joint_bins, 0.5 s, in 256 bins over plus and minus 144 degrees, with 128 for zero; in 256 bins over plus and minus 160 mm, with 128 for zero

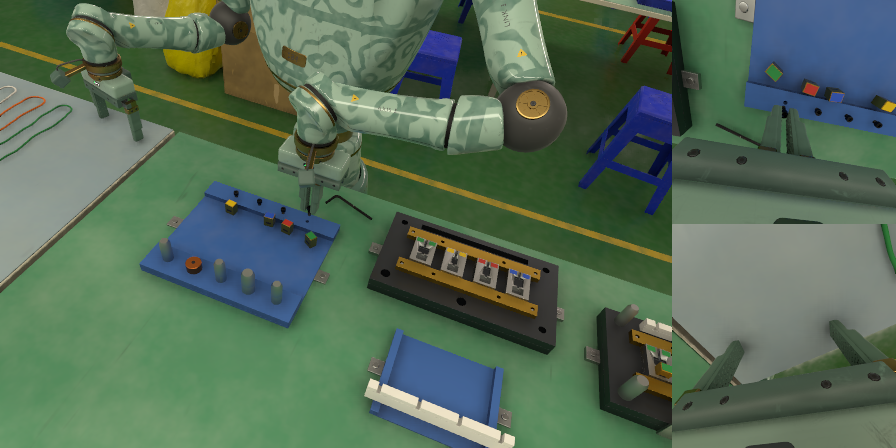R joints 5 -1 14 102 130 131 118, 359 -310 13, 0 0 -100, 0 -100 0, 110. L joints 49 47 -85 120 80 -98 120, 310 185 62, 1 0 -100, 28 -96 0, 8. Torso joints 431. Base. Camera 794 529 644, -59 -35 -73, -60 80 11

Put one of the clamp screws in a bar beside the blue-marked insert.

128 128 128 128 128 128 128 255 128 141 131 135 131 131 135 1 128 128 128 128
